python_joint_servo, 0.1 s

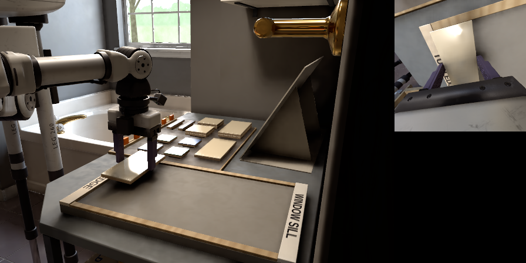R joints 48 103 -79 130 -71 91 -19, 564 116 57, -4 0 -100, 98 22 -4, 76. Torso joints 533. Base. Camera 1070 -339 339, -56 77 -30, 81 58 0
arm.servo_j([0.839, 1.792, -1.375, 2.275, -1.233, 1.581, -0.331])
arm.gripper.move(0.076)
torso.move(0.533)
base.move(0.000, 0.000, 0.000)

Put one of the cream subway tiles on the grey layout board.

arm.servo_j([0.840, 1.788, -1.377, 2.274, -1.233, 1.581, -0.338])
arm.gripper.move(0.066)
